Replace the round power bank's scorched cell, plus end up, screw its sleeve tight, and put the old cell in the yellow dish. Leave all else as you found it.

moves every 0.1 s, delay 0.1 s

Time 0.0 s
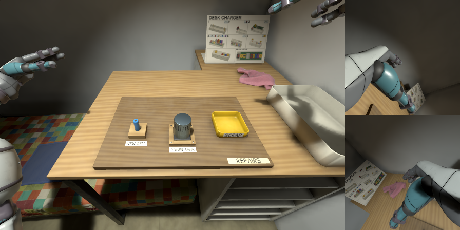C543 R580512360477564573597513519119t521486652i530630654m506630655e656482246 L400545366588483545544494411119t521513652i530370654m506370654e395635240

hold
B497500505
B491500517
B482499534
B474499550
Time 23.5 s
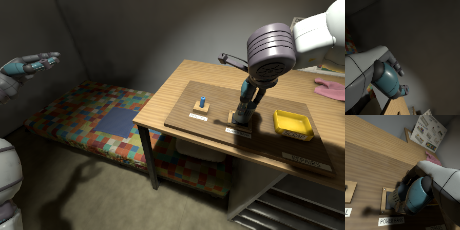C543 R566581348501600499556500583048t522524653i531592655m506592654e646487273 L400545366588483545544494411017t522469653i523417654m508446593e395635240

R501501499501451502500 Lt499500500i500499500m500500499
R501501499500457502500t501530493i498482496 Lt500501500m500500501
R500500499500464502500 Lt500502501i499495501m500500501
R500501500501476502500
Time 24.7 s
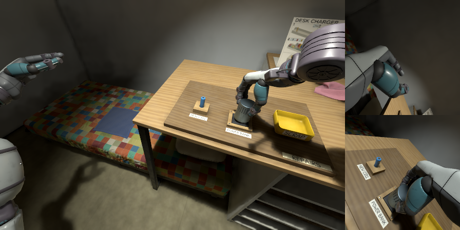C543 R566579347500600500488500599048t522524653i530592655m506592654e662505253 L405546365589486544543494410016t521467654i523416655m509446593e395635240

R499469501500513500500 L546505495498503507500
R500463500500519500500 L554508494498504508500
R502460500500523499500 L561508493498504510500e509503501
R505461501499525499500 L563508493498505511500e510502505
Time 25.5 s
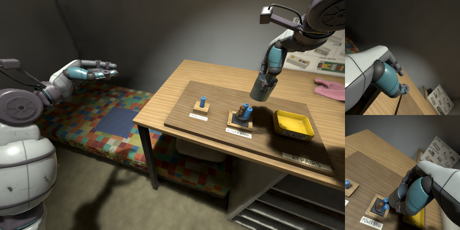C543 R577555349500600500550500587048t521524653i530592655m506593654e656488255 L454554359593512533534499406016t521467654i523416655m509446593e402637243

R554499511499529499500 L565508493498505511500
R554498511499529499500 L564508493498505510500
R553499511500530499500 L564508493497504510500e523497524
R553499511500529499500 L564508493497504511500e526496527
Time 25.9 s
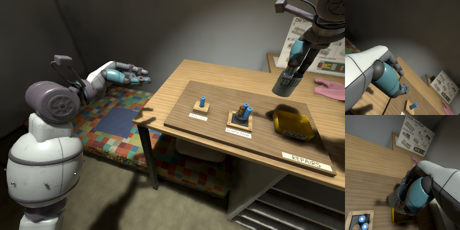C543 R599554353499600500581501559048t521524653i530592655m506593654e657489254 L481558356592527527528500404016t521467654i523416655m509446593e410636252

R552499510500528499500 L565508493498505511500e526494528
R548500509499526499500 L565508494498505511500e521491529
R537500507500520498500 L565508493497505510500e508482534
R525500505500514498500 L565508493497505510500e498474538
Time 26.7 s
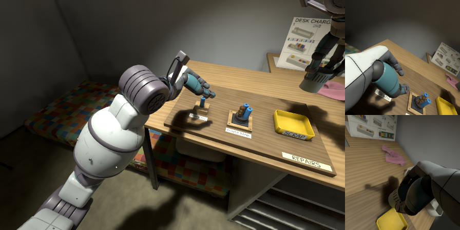C543 R621553358500600500598500521048t521524653i530592655m506593654e656489255 L533567349583554514516501401016t521467654i523416655m509446593e419621279

L537514490499502504500e505484518
L526512491500502502500e500488512
L516510493499501501500e497491508
Rt501529493i500481496 L508507496e494492506
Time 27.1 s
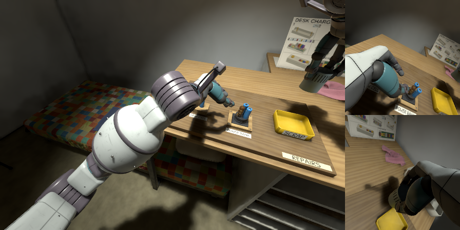C543 R621553358500600500598500520048t521524653i530592655m506593654e656489255 L545572345581558511514500401016t521467654i523416655m509446593e420615285

L503503498500500500500e495495502
hold
hold
hold
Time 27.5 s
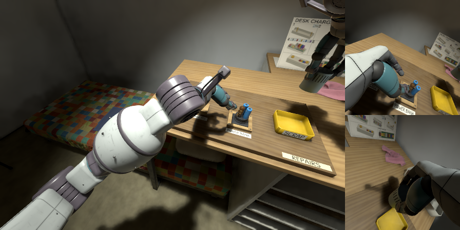C543 R621553358500600500598500520048t520524653i531592655m506593654e656489255 L546573345581558511514500401016t521467654i523416655m509446593e419614286

L504504501
L508508501500501500500
L514514501
L518516502
Rt504529493 L520517503
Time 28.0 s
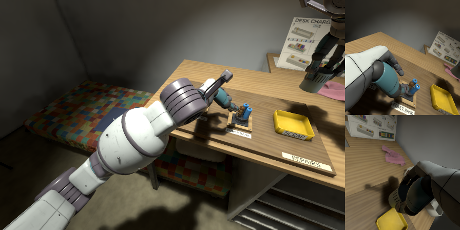C543 R621553358500600500598500520048t520524653i531592655m506593654e656489255 L550578345581558510513500401016t521467654i523416655m509446593e422617285

L520515503e513505499
L517513502
L513510502t500496500i500503500
L508506501t500493500i501506500
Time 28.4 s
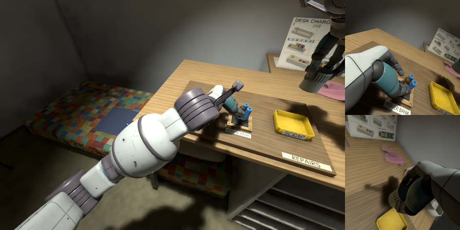C543 R621553358500600500598500520048t521524653i531592655m506593654e656489255 L558584346581558510513500401016t521467654i523416655m509446593e427618284

L504503501i501506500
Lt500494500i501506500
Lt500495500i501506500
Lt500495500i501506500
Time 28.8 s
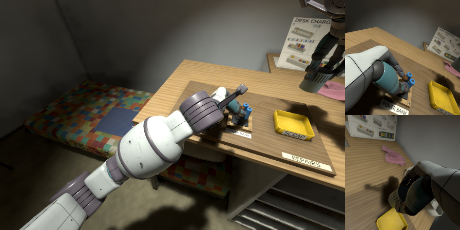C543 R621553358500600500598500520048t521524653i531592655m506593654e656489255 L560585347581558511513500401005t522460654i524423655m509446593e428619284

Lt501492497i501508497m500500499
Lt501483494i502516494m500500496
L500498500t502476491i503523491
L500494500m500500496
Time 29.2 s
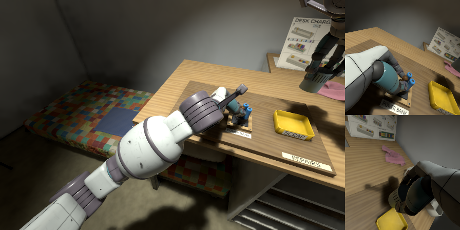C543 R621553358500600500598500520048t521524653i531592655m506593654e656489255 L560585347581558511513500401002t521458653i524426655m509446590e428619284

L500487499m500500496
L499480500t503477492m500500496
L496476504500499500500i504523491m500500496e503487514
Rt505529493 L493476510500496500500e503486514
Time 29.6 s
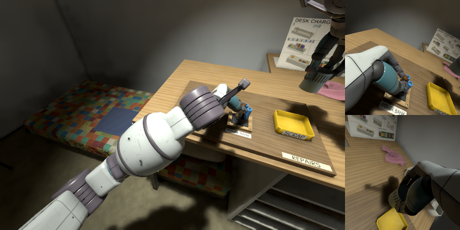C543 R621553358500600500598500520048t521524653i531592655m506593654e656489255 L559579347581558511513500401002t521458653i524426655m509446585e430616287

L487483521499492500500m500500496e503490510
L482492531499487500500e504494506
L478500539499484500500m500500496e504497503
L477503542499482499500e505498502
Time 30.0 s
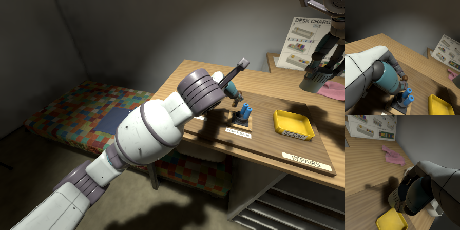C543 R621553358500600500598500520048t522524653i531592655m506592654e656489255 L553573357579558521526499404002t521458653i524426655m509445581e431612290

L476506544498482499500m500499498e506498503
L476507543499482500500e507498503
L479512539499485500500e505500501
L482517533500489500500e501503498
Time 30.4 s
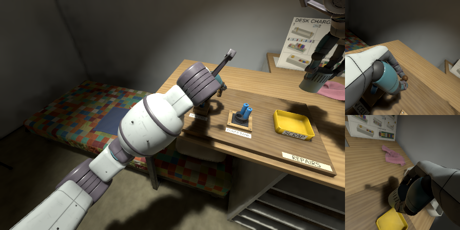C543 R621553358500600500598500520048t522524653i531592655m506592654e656489255 L543575376572557538549496413002t521458653i524426655m509445579e433612291

L485524526500493500500e496506494
L489526519e494508492
L493523512e494507492
L496517506e496506494
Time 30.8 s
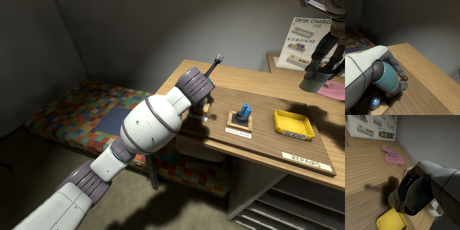C543 R621553358500600500598500520048t522524653i531592655m506592654e656489255 L538585386569558544556496417002t521458653i524426655m509445579e431614289

L498509502
L500506500
Rt502529493
hold
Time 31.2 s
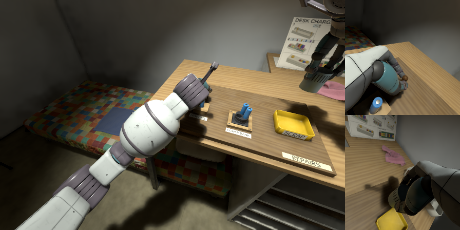C543 R621553358500600500598500520048t522524653i531592655m506592654e656489255 L537588387569557544556496417002t521458653i524426655m509445579e431616288

hold
Lt502488497i502511497
Lt499500500i500501500
Lt500501500i500499500
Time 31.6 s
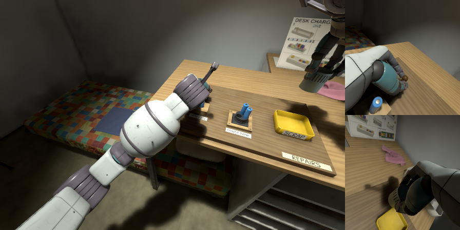C543 R621553358500600500598500520048t522524653i531592655m506593654e656489255 L537588387569557544556496417003t521458653i524426655m509445579e431616288

hold
Lt500500499i500499500
Lt500501500
Lt500504500i499496500
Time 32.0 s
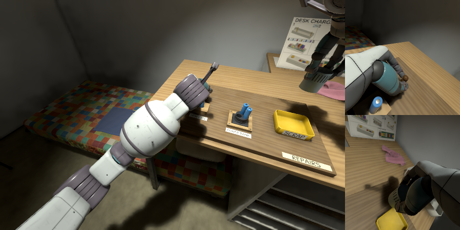C543 R621553358500600500598500520048t522524653i531592655m506593654e656489255 L537588387569558544556496417006t521460653i524424655m509445579e431616288

Lt500504500i499495499
Li499497500m500500502
Li500499500
L498499499t501503500i500498500m500501509
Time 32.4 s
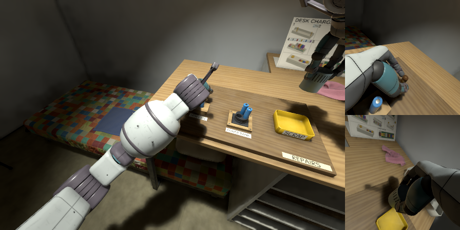C543 R621553358500600500598500520048t522524653i531592655m506593654e656489255 L537588387569558544556496417012t521464653i523419655m509445580e431616288

L496497498i500498500m500501506
L491493494t500502500m500500509
R500500500 L485486490t500501500m500500507
L478483483i500499500m500501504e482498498
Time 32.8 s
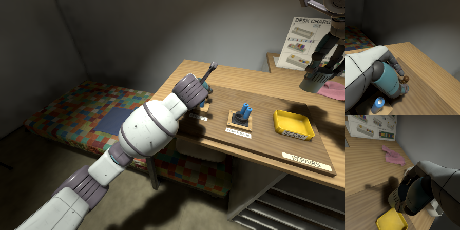C543 R621553358500600500598500520048t522524653i531592655m506593654e656489255 L534586385569557544556496417015t522467653i523417655m509446589e428616287

L475482477m500500502e477498495
L474486470501500501500e476502491
L477489463e477505487
L480494459501500501500e478508485
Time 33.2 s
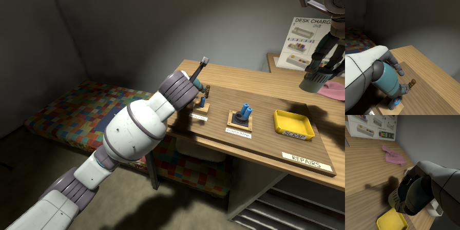C543 R621553358500600500598500520048t522524653i531592655m506593654e656489255 L524580375569557545556497417015t522467653i523416655m509446592e419616283

L482496460501500501500e480507484
L485498465501500501500e483507486
L489498475501501501500
L494500485
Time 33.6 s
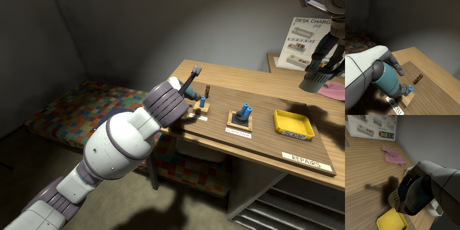C543 R621553358500600500598500520048t522524653i531592655m506593654e656489255 L517578359568557546556500417016t522467653i523416655m509446592e411619278

hold
hold
hold
L499500500
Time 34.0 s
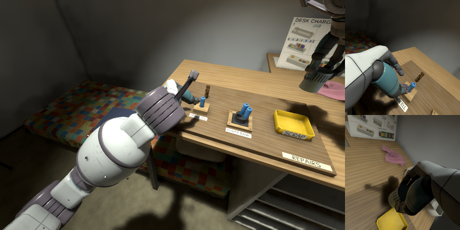C543 R621553358500600500598500520048t522524653i531592655m506593654e656489255 L516578357568557546556500417016t522467653i523416655m509446592e411619277

hold
hold
hold
L499500500
hold
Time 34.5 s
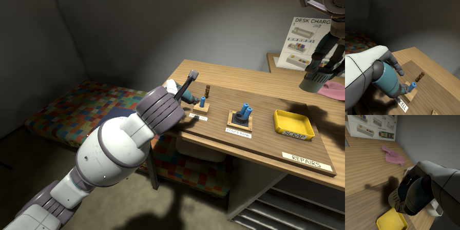C543 R621553358500600500598500520048t522524653i531592655m506593654e656489255 L516578357568557546556500417016t522467653i523416655m509446592e410619277

hold
hold
L503504502
L507510504
L512516507500499500500
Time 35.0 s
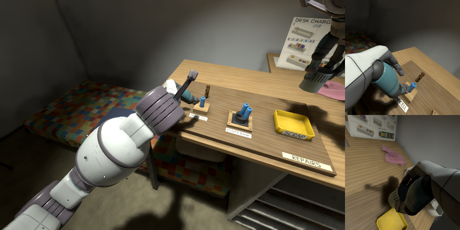C543 R621553358500600500598500520048t522524653i531592655m506593654e656489255 L516579357568557546556500417016t522467653i523416655m509446592e411620276

L516520509e510506498
L519521510
L518519511
L516515510
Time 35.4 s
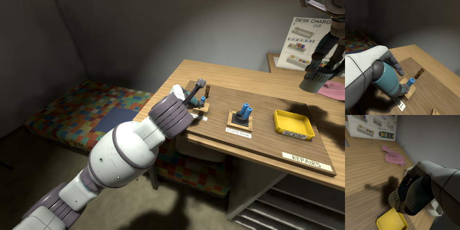C543 R621553358500600500598500520048t522524653i531592655m506593654e656489255 L523587361568558546556500417016t522467653i523416655m509446592e416623276

L512511508t500498500i500502500
L507506505t500495500i500505500
L504503503i500505500
Lt500496500i501505500
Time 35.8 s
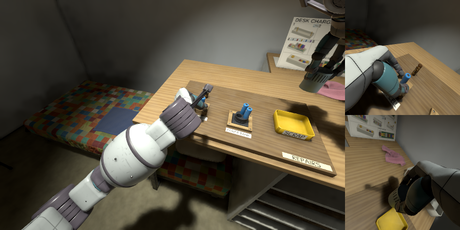C543 R621553358500600500598500520048t522524653i531592655m506593654e656489255 L527591364568558546556500417011t522464653i523420655m509446592e419624276

Lt500496500i501505500
L500500500i501505500
Lt499496500i500505500
Lt500497499i500504499
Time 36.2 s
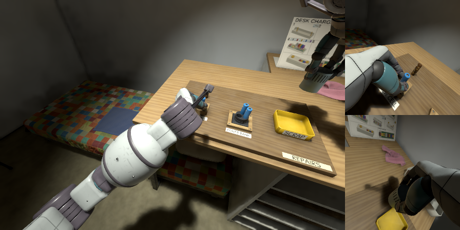C543 R621553358500600500598500520048t522524653i531592655m506593654e656489255 L528591365568557546556500417005t522460653i524425655m509446592e419624276

Lt501488496i502512496m500500497
Lt502480493i504520492m500501496
L501500500t502478492i504521491m500500496
Lt502477492i503522491m500500496
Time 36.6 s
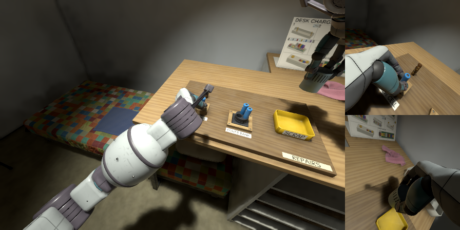C543 R621553358500600500598500520048t522524653i531592655m506593654e656489255 L528591365568557546556500417002t521459653i525427655m509446589e420624276

Lm500500496
Lt503478493i503522492m500500496
Lm500500496
L500499500
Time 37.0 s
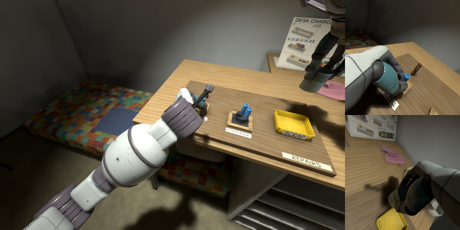C543 R621553358500600500598500520048t522524653i531592655m506593654e656489255 L528591365568557546556500417002t521458653i524427655m509446584e420624276

L500497500m500500496e498496504
L500491500
L500483500
L502477498500501500500m500498498
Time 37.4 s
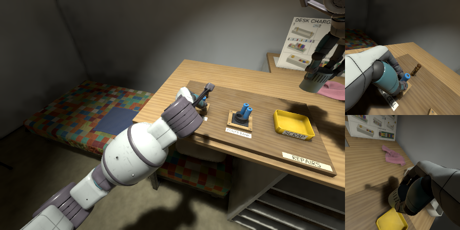C543 R621553358500600500598500520048t522524653i531592655m506593654e656489255 L528589365568557546556500417002t521458653i524427655m509446580e420622278

L505473496500503499500e504490512
L511476490501508495500e499494506
L520484481502514491500e495503494
L527495474502519487500e491512484
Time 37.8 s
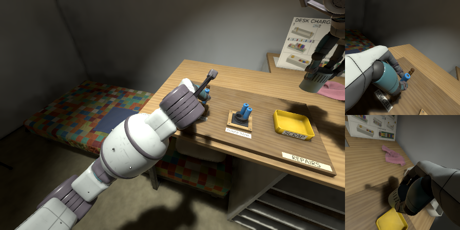C543 R621553358500600500598500520048t522524653i531592655m506593654e656489255 L532579361573554541550498413003t521458653i524427655m509444578e420620280

L533499470503523485500
L534503472503522485500
L533505476502519487500t505478493
L529507484501514491500e501507491
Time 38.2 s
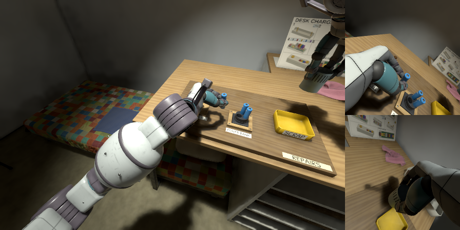C543 R621553358500600500598500520048t522524653i531592655m506593654e656489255 L546578349591537518522495403003t521458653i524427655m509444578e419626273

L524508493501508495500e506504496
L519508499e510504498
L514507500e509504499
L508504501
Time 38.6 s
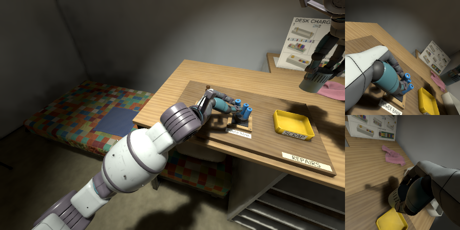C543 R621553358500600500598500520048t522524653i531592655m506593654e656489255 L556581346594532509511495401003t521458653i524427655m509444578e422628272

hold
hold
hold
L499503500
L498505501499501501500
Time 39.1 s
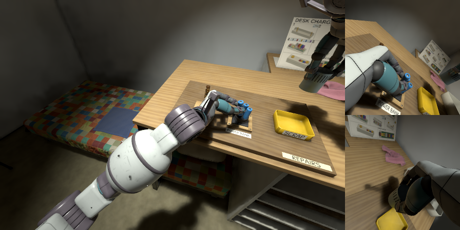C543 R621553358500600500598500520048t522524653i531592655m506593654e656489255 L557581346595531509511495401003t521458653i524427655m509444578e422628272

L498506501
L499504501
L500504500
L499503500
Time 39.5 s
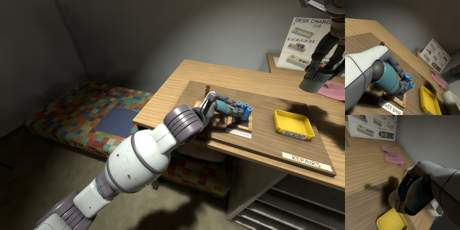C543 R621553358500600500598500520048t522524653i531592655m506593654e656489255 L556583346594532508511494401003t522458653i524427655m509444578e421628272

L500503500499500503500
L502501500498500507500
L505498500498500513500
L507497500498500517500e507473534
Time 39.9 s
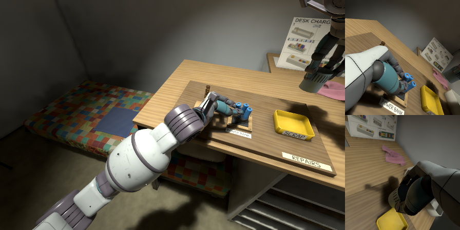C543 R621553358500600500598500520048t522524653i531592655m506593654e656489255 L557584346592538508511493401003t522458653i524427655m509444578e422624276

L507497500498500517500e509470535
L506498500498501515500
L504498500498501510500
hold
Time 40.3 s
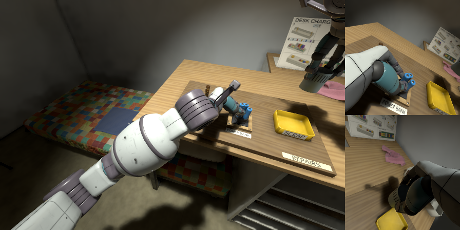C543 R621553358500600500598500520048t522524653i531592655m506593654e656489255 L559584347582557506512493401003t522458653i524427655m509444578e426614287

hold
L499500499500500500500
hold
L500500499
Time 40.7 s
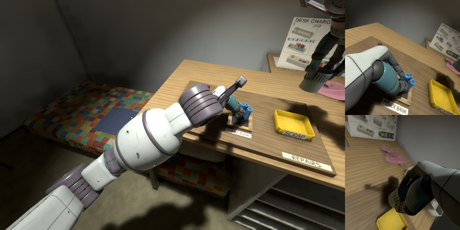C543 R621553358500600500598500520048t522524653i531592655m506593654e656489255 L559584347581559506513493401003t522458653i524427655m509444578e426614288

L501503500
L501506500501500500500
L501508500
L500508500t503483494i503516494
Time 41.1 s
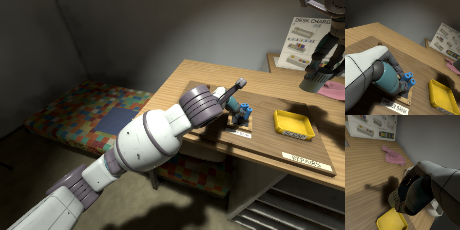C543 R621553358500600500598500520048t522524653i531592655m506593654e656489255 L559586347581559507513494401003t522458653i524427655m509444578e426615287

L500506500t501494498i501506498
Lt500501500i500499500
hold
hold
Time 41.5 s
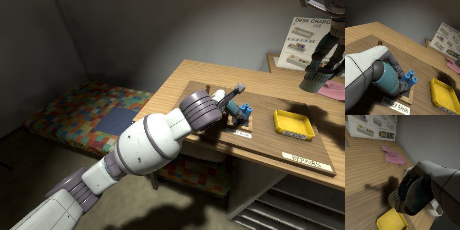C543 R621553358500600500598500520048t522524653i531592655m506593654e656489255 L560588347581559507513494401006t521460653i524425655m509444578e426616286

Lt501500500i500499500
Lt500503500i499497500
Lt500507500i499493500m500502503
Lt500507500i499493500m500500505
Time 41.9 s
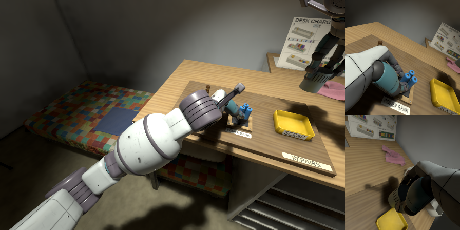C543 R621553358500600500598500520048t522524653i531592655m506593654e656489255 L560588347581559507513494401010t521463653i523421655m509444579e426616286

Lm500501506
Lt500501500m500503507
R497500499500498500500 L499500500m500502506
R489500498500494500500 L497498499m500501505
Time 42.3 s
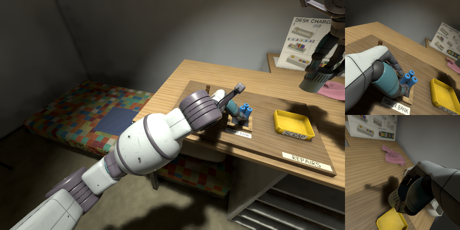C543 R620553358500600500598500521048t522524653i531592655m506593654e656489255 L559588347581559507513494401015t521467653i523416655m509447588e426616286

R477500496500487500500 L492494499
R463499493500480500500e503503496 L484489498m500500503e487494502
R453500490500474500500 L477484499500499500500m500499502e482492502
R448501489500470501500 L471482502500498500500e479491501
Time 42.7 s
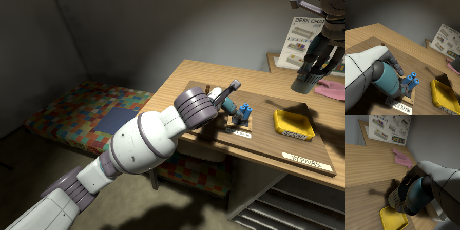C543 R607553355501600500589500546048t522524653i531592655m506593654e656489254 L554584346581559507513494401015t521467653i523416655m509447591e421614286

R446500489500468501500 L467482509501497500500m499499502e478490501
R445500489500468501500 L464485518501495500500e478491500
R445500489500468501500 L464487525501492500500e480491500
R446501489500469502500 L463489530502491500500
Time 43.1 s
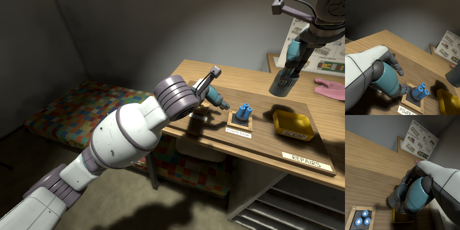C543 R584554351501600500559500581048t522524653i531592655m506593654e656488254 L539577353580558514520495402016t521467653i523416655m508446593e412611286

R451504490500469502500 L463490533502490500500
R460509492500468502500 L463490533502490500500
R473516495500468502500 L464490532502489500500e486492500
R487524498500468502500 L466491531502490501500
